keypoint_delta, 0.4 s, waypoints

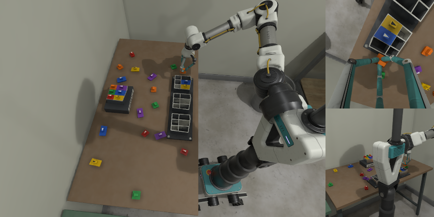R 155 975 887, -5 100 0, -99 -5 10, 9, tips 0 -8 198, 10 6 199, -11 6 199. Base. Camera 1946, 0 86 50, 100 0 0

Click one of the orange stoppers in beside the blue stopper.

R467515466487499501505499500t500512495i480489491m520489492 B500500500
